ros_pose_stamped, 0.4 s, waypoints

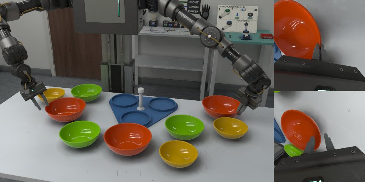R 463 -244 99, -21 27 -94, 57 -75 -34, 32. L 296 719 61, -21 -27 -94, 57 74 -34, 3. Base. Camera 1577 423 739, -89 -16 -42, -17 99 0
right_pose: {position: {x: 0.4628, y: -0.2436, z: 0.0990}, orientation: {x: -0.933, y: -0.317, z: 0.055, w: 0.164}}
right_gripper: {position: 0.0320}
left_pose: {position: {x: 0.2961, y: 0.7195, z: 0.0606}, orientation: {x: -0.318, y: -0.932, z: 0.164, w: 0.055}}
left_gripper: {position: 0.0028}
base: {forward: 0.0000, left: 0.0000, turn_left: 0.000}

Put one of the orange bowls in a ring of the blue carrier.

right_pose: {position: {x: 0.4628, y: -0.2435, z: 0.0991}, orientation: {x: -0.933, y: -0.317, z: 0.055, w: 0.164}}
left_pose: {position: {x: 0.2961, y: 0.7189, z: 0.0753}, orientation: {x: -0.315, y: -0.933, z: 0.165, w: 0.056}}
left_gripper: {position: 0.0000}
base: {forward: -0.0001, left: 0.0000, turn_left: 0.000}
